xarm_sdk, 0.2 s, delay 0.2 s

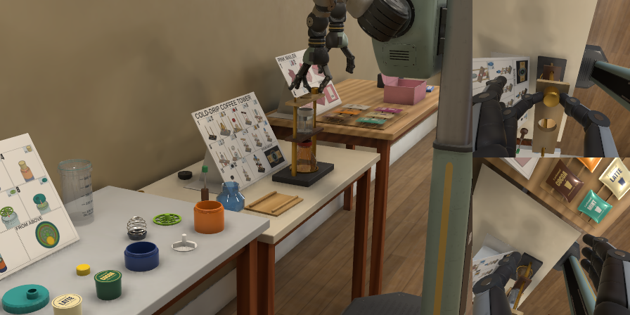R 449 -397 331, -1 0 -100, -79 -62 0, 100, tips 0 -59 145, 23 58 147, 0 58 147, -23 57 147. L 412 -110 306, 1 1 -100, -100 -4 -1, 21, tips 0 20 144, 23 -78 145, 0 -18 146, -23 -84 143. Base. Camera -480 2008 732, 48 -83 -29, -87 -50 -1
right.set_servo_cartesian([449.4, -397.1, 330.6, 179.7, 0.3, -51.8])
right.set_gripper_position(672)
right.move_thumb(0.0, -59.4, 145.2)
right.move_index(23.0, 58.1, 146.9)
right.move_middle(0.0, 58.0, 147.2)
right.move_ring(-23.0, 57.3, 147.0)
left.set_servo_cartesian([411.7, -109.6, 305.6, -179.6, 0.8, -87.7])
left.set_gripper_position(140)
left.move_thumb(0.0, 20.3, 144.4)
left.move_index(23.0, -77.7, 145.3)
left.move_middle(0.0, -18.2, 145.8)
left.move_ring(-23.0, -84.3, 143.0)
base.move(0.0, 0.0, 0.0)

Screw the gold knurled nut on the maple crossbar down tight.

right.set_servo_cartesian([449.5, -397.3, 330.3, 179.8, 0.4, -51.8])
right.set_gripper_position(677)
right.move_index(23.0, 57.5, 146.8)
right.move_middle(0.0, 58.4, 147.1)
right.move_ring(-23.0, 57.6, 147.0)
left.set_servo_cartesian([412.5, -109.7, 305.7, -179.8, 0.8, -89.2])
left.set_gripper_position(39)
left.move_thumb(0.0, 3.3, 137.4)
left.move_index(23.0, -77.8, 145.4)
left.move_middle(0.0, 5.8, 134.8)
left.move_ring(-23.0, -88.6, 140.5)
base.move(0.1, 0.0, 0.0)
